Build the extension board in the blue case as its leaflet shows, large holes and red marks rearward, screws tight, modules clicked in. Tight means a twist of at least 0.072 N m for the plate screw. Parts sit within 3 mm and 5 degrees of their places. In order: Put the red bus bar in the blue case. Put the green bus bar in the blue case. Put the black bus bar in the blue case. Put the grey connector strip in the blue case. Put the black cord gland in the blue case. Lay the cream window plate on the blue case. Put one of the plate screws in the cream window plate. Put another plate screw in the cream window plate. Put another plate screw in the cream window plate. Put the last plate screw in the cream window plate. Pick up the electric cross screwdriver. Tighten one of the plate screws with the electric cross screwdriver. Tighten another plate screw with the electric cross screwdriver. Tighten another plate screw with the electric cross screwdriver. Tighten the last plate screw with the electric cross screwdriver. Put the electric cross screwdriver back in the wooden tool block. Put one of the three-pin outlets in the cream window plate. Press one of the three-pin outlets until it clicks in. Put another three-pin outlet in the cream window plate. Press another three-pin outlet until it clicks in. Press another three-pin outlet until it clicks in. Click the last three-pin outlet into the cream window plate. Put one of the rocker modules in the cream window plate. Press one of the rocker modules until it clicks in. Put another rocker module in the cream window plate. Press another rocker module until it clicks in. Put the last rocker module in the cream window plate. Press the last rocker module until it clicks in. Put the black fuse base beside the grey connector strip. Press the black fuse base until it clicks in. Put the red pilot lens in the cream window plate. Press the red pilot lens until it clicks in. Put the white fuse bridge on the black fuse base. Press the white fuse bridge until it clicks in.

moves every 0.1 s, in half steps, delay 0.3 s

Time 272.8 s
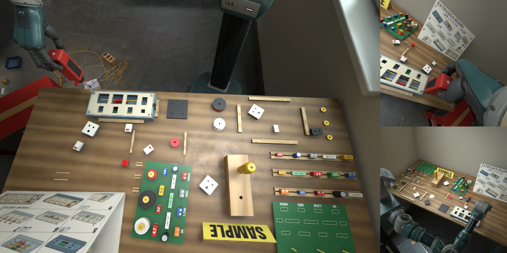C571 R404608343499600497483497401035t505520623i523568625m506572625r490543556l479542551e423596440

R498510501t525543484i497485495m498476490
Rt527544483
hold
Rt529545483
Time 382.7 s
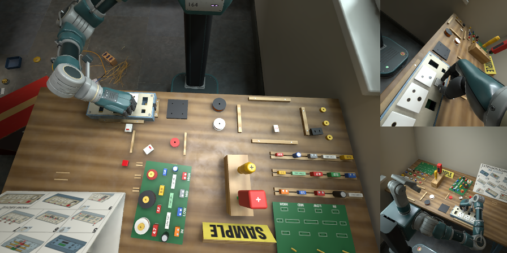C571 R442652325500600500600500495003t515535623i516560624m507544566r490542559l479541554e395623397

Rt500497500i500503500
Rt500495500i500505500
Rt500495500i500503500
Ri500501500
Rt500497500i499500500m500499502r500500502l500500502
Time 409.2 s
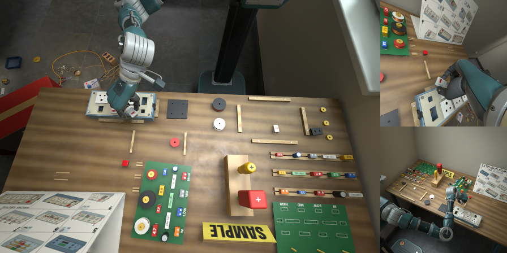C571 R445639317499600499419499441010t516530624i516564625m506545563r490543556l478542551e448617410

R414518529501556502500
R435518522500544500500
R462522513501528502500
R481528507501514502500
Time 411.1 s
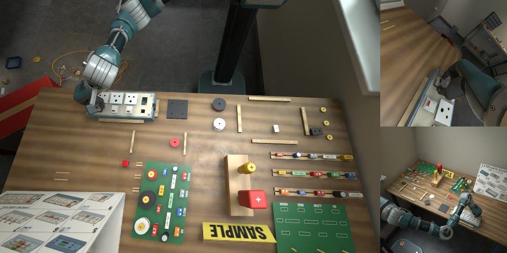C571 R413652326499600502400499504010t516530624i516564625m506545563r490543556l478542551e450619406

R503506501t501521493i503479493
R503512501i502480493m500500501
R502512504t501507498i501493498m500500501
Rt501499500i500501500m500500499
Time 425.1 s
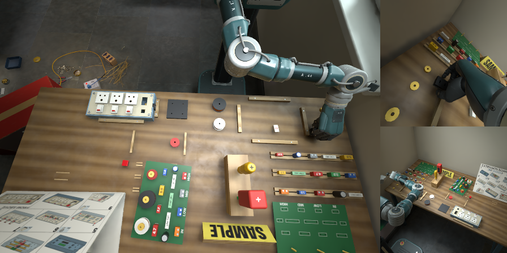C571 R624661304500600500507500400021t515522624i515572625m507543574r490540566l478539559e541611349

Rt500505500i500495500
Rt500502500i500495500
Rt500505498i500494498r500500499
Rt501512496i502488496m500500497r500500497l501500498
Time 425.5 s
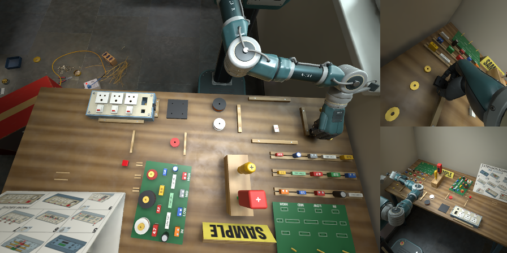C571 R624661304500600500507500400013t515527625i515566626m507543574r490540566l478539559e541611349

Rt502518494i503484494
Ri502485495m500500497r500500497l501500497
Rm500500497r500500497
Rm500500497r500500497l501500498
Rm500500497r500500497l500500498
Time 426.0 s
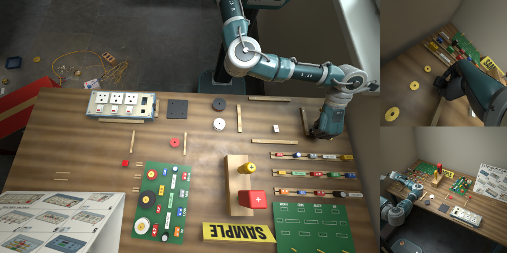C571 R624661304500600500507500400011t515529624i516565625m507543571r490540564l479539557e541611349

R501496502m500500497r500500497l500500498
R501480502
R499460503i503484495m500500497r500501497l500501498
R499440503e495466491
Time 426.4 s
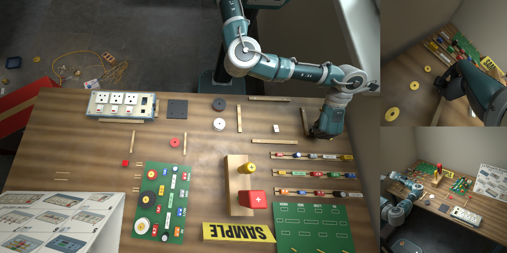C571 R624661304500600500507500400011t515529624i515565625m507544568r490540560l479539555e541610349

R495430503e495448487
R478436505500496500500t501516495m500501498r500501498l500501498e469444484
R455456509500490500500e445462485
R426478513500482500500e411486489
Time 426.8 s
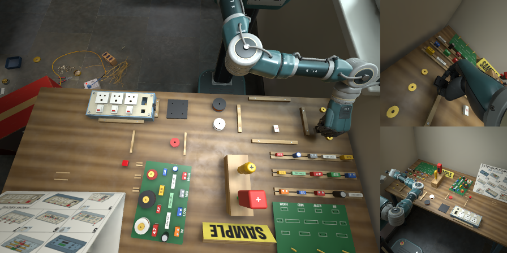C571 R624650304500600500507500400011t515529624i516565625m507544565r490541558l479540553e540604347

R404492518500476500500r499502499l500501500e384500497
R387498520500472500500e362506508
R379500522500470500500e356516522
R375500524500470500500e355516536
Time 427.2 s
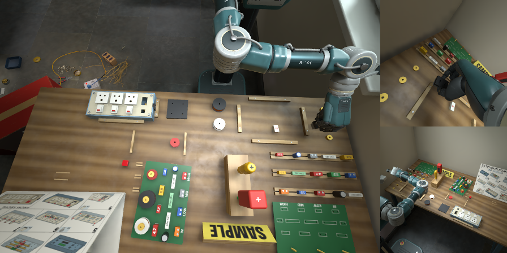C571 R610644307500600499518499402011t515529624i516565625m507545563r490542556l478541551e522599345

R375500524501468502500
R377500523501468502500
R379500522500470500500
R379500522500470500500
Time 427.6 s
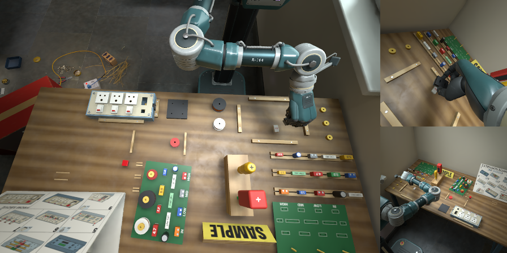C571 R584644312500600499539499408011t515529624i516565625m507545563r490543556l478542551e492601351

R377500523501470502500
R377500523501468502500e400476594
R377500523501468502500
R377500523500470500500
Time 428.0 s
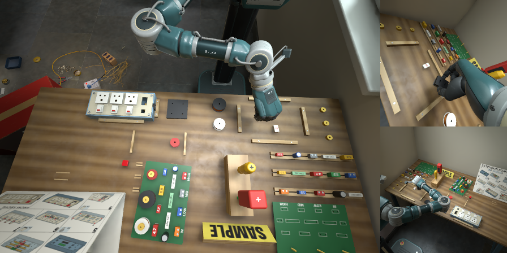C571 R554644317500600500561499421011t515529624i516565625m507545563r490543556l478542551e467600368

R377500523500470500500
R377500523501470502500
R379500522501468502500
R379500522501468502500
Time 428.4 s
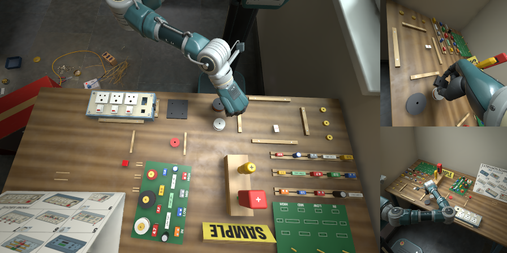C571 R532644321501600500575499434011t515529624i516565625m507545563r490543556l478542551e450596389

R377500523500468500500
R378500525500468500500
R378500525501468502500
R378500525501468502500
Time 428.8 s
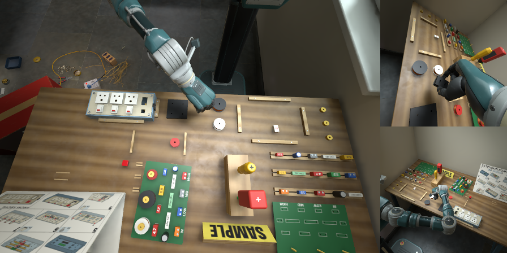C571 R506644326501600500588499452011t515529624i516565625m507545563r490543556l478542551e443594406

R378500525501468502500
R379500524501470502500
R386500523501470502500e499492498
R404500518501474502500
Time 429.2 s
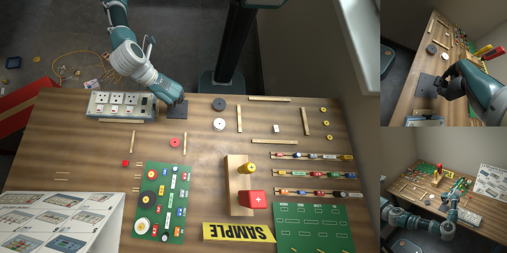C571 R476644331502600500597498475011t515529624i516565625m507545563r490543556l478542551e441592413

R427502515501480502500
R456516511501486502500
R479526506
R495520503
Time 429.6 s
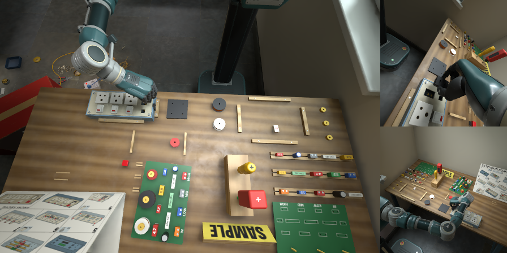C571 R459644334503600500599497490011t515529624i516565625m507545563r490543556l478542551e442592413

hold
hold
R501498502
hold
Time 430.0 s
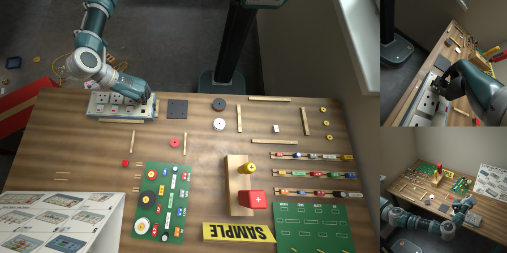C571 R456648335502600500600498493011t515529624i516565625m507545563r490543556l478542551e442592412

hold
hold
Rt503516496
hold
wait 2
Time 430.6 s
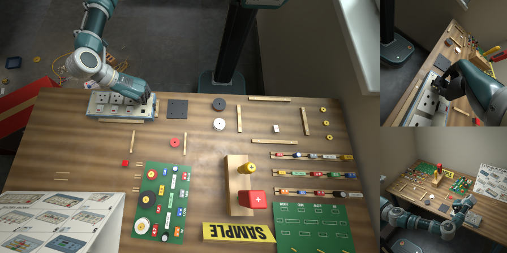C571 R455648335502600500600498493011t515529624i516565625m507545563r490543556l478542551e442592412

hold
R505498502
hold
hold
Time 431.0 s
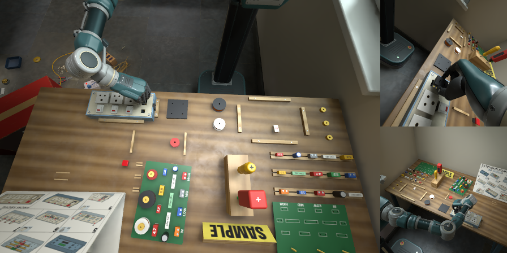C571 R455648335502600500600498493011t516529624i516565625m507545563r490543556l478542551e442592412

hold
R504506503501494502500
R504516503499490503500t501516495
R504520503
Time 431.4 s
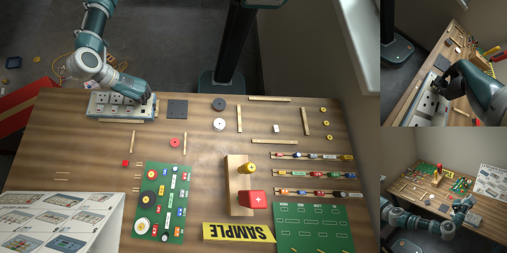C571 R456648335502600500600498493011t516529624i516565625m507545563r490543556l478542551e442592412

R503518501
hold
hold
R504498503
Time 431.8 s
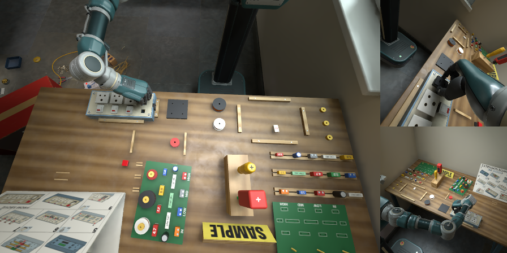C571 R456652335501600500600499497011t516529624i516565625m507545563r490543556l478542551e442593411

hold
Rt501521493i503481493
R503500501t502532487i505469487r500500501
R501502502t502529489i504473489
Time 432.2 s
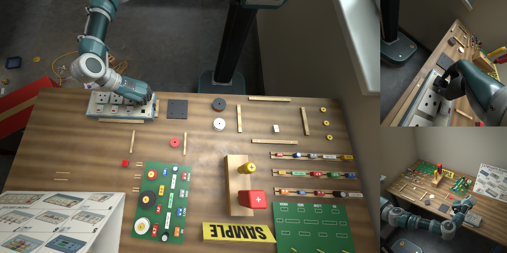C571 R456652335501600500600499497011t516529624i516565625m507545563r490543556l478542551e442594411

Rt501510498i501490498r500499500
Rt500499500i500501500r500500499
Rt500498500i500502500
Rt500498500i500502500
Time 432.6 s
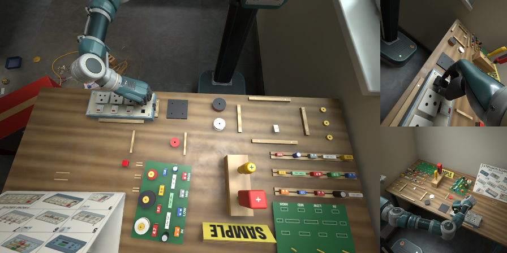C571 R456653335501600500600499498011t516529624i516565625m507545563r490543556l478542551e442594411

Rt500498500i500502500
hold
hold
R503496501t500498500m500499504r500498503l500500502
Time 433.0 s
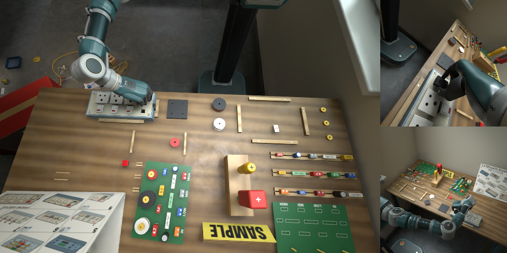C571 R456653335501600500600499498015t516526624i516568625m507545563r490543556l478542551e442594411

R503484501m500498507r500498506l501498505
R505472502i500501500m499499509r500499504l501497505
R515474503r500500503l501498505
R528484501501500502500t499500500m500501504r500500502l500500503
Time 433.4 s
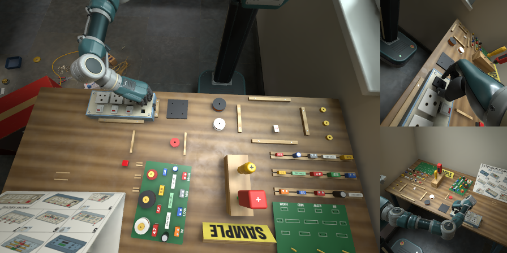C571 R456651335501600500600499498017t516524624i515569625m507543567r490541559l478542553e442594411

R532496501l500500502
R530504501r500500502l500500502
R518518504m500500501r500500502
R509528504r500500502
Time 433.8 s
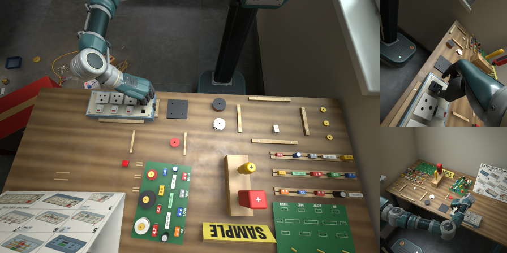C571 R460648335500600500600500498018t515524624i516570625m506543573r490541562l478540558e442593411

R505532506r500500502
R505532506
R503532505r500499501
Rt502501501
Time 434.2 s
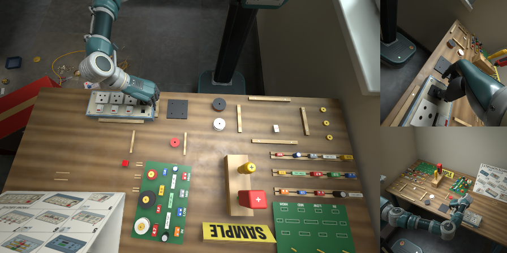C571 R462652335500600499600500497018t515523624i516570625m507543574r490541565l478539559e442594412

hold
Rt503501501
Rt503501501
hold
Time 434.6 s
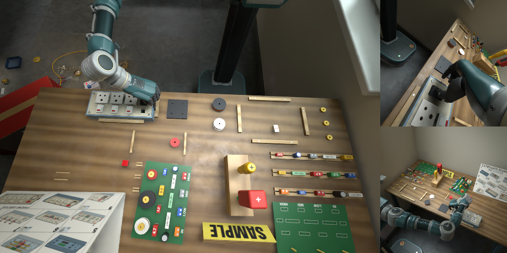C571 R462652335498600499600502497018t513523624i516570625m507543574r490540566l478539559e442594412

R502528504t503501501
R502514504t504501501
R501496502501500497500
R499476494499508498500t504501501
R498460483499516498500
R492466463499532498500t499500500
R483486441499548498500t498499500
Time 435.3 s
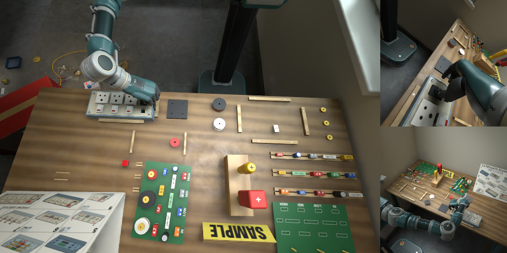C571 R462651335498600499600502497017t516524625i516570625m507543574r490540566l478539559e442593412

R474498419497564499500
R469500404497576499500e509502464
R467500396497582499500e511498461
R468502393497586499500
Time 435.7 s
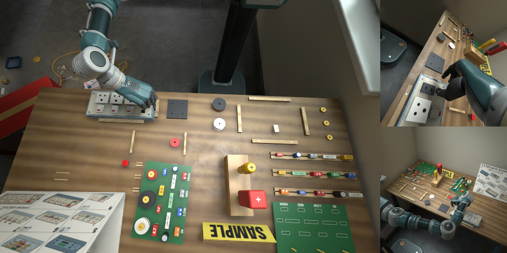C571 R459646325498600500595501470018t516524625i516570625m507543574r490540566l478539559e443594408

R468506393497586499500
R468506393497586499500
R468510395497584499500
R471516400498580501500
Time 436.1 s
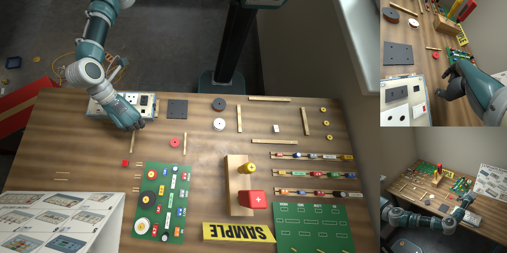C571 R452647303499600500562501422018t515524625i516570625m507543574r490540566l478539559e446594399

R476518418498566501500
R481518436498550501500
R488524463498532501500
R496528484499518503500
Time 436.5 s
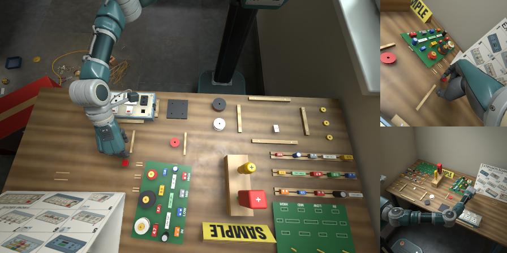C571 R445650282501600501509501400018t515524625i516570625m507543574r490540566l478539559e453595384

R499520498
hold
hold
hold
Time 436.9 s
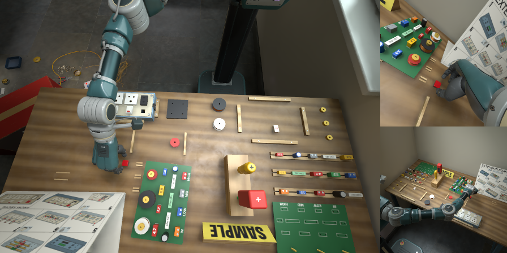C571 R442656274501600501489501401018t515524625i516570625m507543574r490540566l478539559e457597379

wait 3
R503508501e507502492
R501518502e508504494
R501522502
R502522504
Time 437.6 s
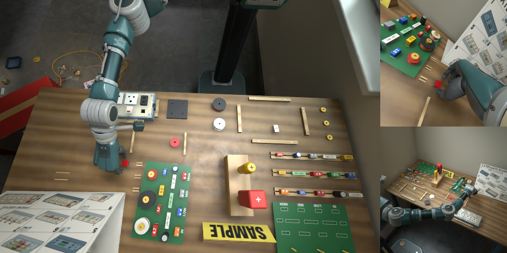C571 R442656274500600500489500401018t515524625i516570625m507543574r490540566l478539559e457597379

R504512503
hold
R504498503
Rt500504499i500498500
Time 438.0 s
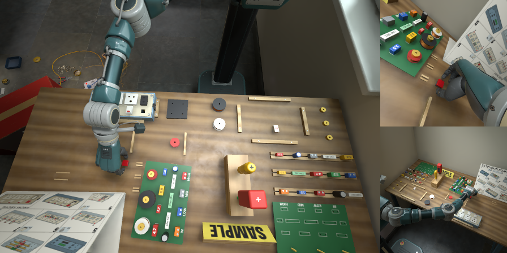C571 R442661274500600501489501401018t515524625i516570625m507543574r490540566l478539559e458598378

Rt500507499i500496500
Rt500506500
Ri500496500
Rt500503500i500496500
Rt500504500i500496500
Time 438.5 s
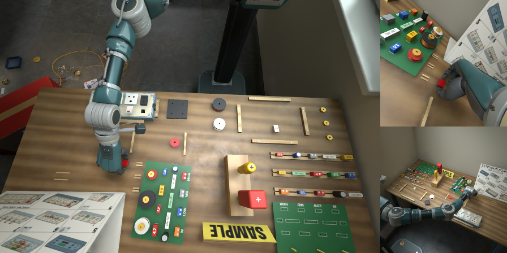C571 R442661274500600500489500401011t515529624i516567625m507543574r490540566l478539559e458598378

Rt500505500i500495500
Rt500503499i500496499
Rt500509497i501490497m500500498r500501498l501500498
Rt501516494i502484494m500500497r500500497
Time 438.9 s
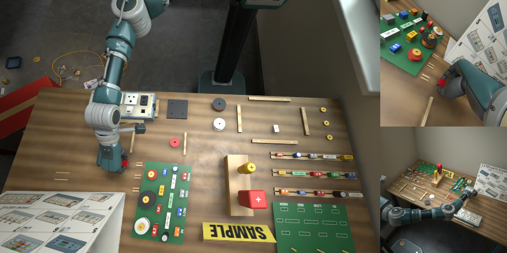C571 R442661274500600500489500401008t515531625i515564626m507543574r490540566l478539559e458598378

Rt501517494m500500497l501500497
Rt502518494i503484494m500500497r500500497
Ri503484495m500500497r500500497l500500498
Rm500500497l500500498
Rm500500497r500500497l500500498
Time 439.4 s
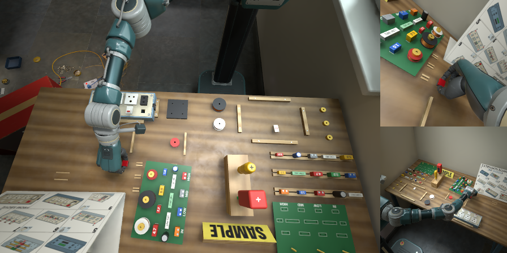C571 R442661274500600500488500401006t515532624i515563625m507544571r490540563l479540557e458598378

R504494503
R503480505i502483494m500500497r500501497l500501498
R504462507498496501500
R507452523498482501500m500500497l500501498
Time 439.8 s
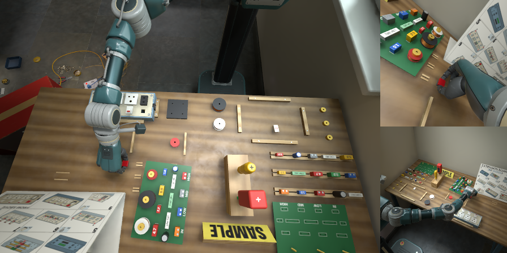C571 R442661274500600500489500401006t515533624i516563625m507544567r490540559l479540554e458598378

R512454541500464500500
R517458563502444499500t502517495m500501498r500501499l500501498
R523462580502428499500
R526470590499416498500
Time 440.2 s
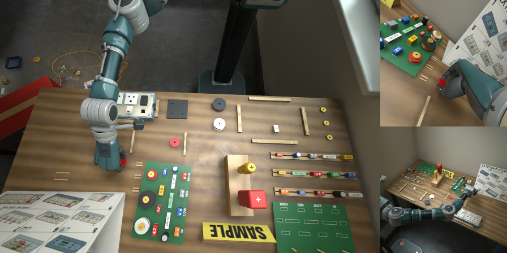C571 R443653278500600500501500400006t515533624i515563625m507544564r490541557l478541552e454596383

R526478595499410498500r499501499e482498539
R529486595501410497500
R529488595501410497500
R529492595502410499500
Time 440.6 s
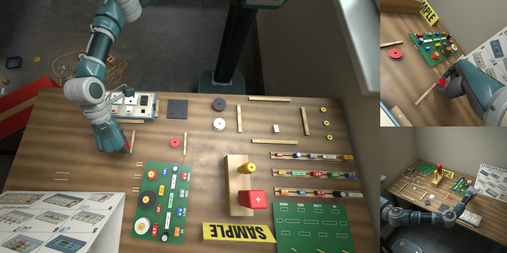C571 R447647295500600500555500416006t515533624i515563625m507545563r490542556l478542551e448595394

R527494592502414499500
R523496580501426497500
R519502562501442497500
R512514541502462499500
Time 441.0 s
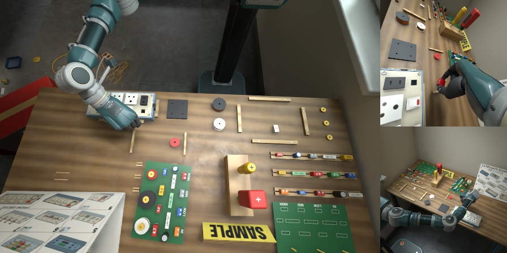C571 R452645312500600499591500458006t515533624i515563625m507545563r490542556l478542551e446595399

R509524522502480499500
R505520511502492499500
hold
hold
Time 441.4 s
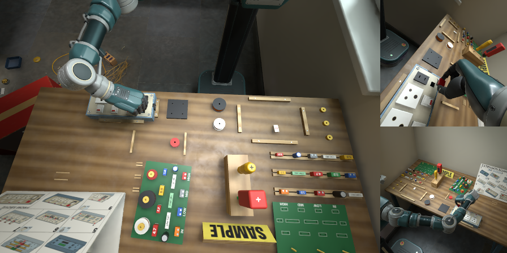C571 R455647323501600499600499493006t515533624i515563625m507545563r490542556l478542551e445596400

hold
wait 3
R501506502501498502500
R499514503
R501520502e503500492
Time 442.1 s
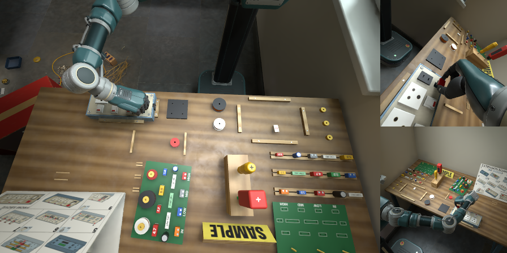C571 R455648324502600500600498495006t515533624i515563625m507545563r490542556l478542551e446596400

R501518502
hold
hold
hold
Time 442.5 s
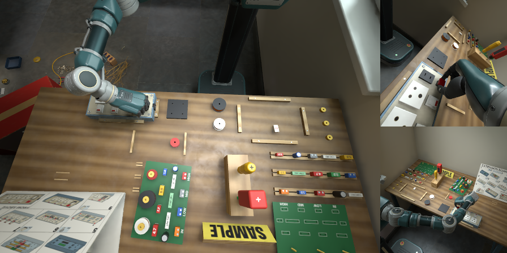C571 R455652324501600501600499496006t515533624i515563625m507545563r490542556l478542551e446597399

R503504501t502521492i504479492r500501500
R503510501t501520493i503480493l500500501
R501508502t501507498i501493498r500500501l500500501
Rt500499500i499501500r500499500l500500499
Rt500498500i500501500l500500499
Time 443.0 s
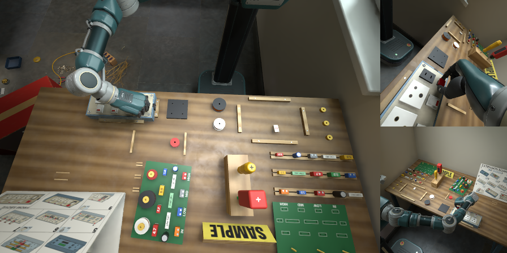C571 R455653324501600501600499496006t515533624i516563625m507545563r490543556l478542551e446597399

Rt500498500i500502500r500500499
Rt500497500i500502500
Rt500497500i500502500
R504500503t500497500i500502500
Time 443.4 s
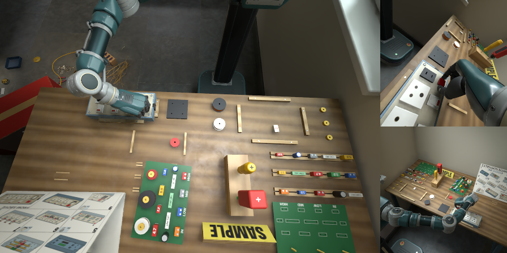C571 R454654324501600501600499496009t515531624i515565625m507545563r490542556l478542550e446597399

R504498503t500497500
R503486501i500502500
R503474501
R513474503t500499500i500499500m500499504r500499502l501500501
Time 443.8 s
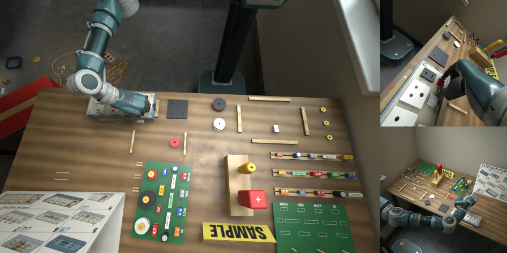C571 R455654324501600501600499496012t515529624i515567625m507545563r490542556l477542550e446597399

R522482504499500503500m500498507r500498506l501498505
R529492503m499499509r500499505l501498504
R528500501m500500503l501498506
R519514502m500500502r500500502
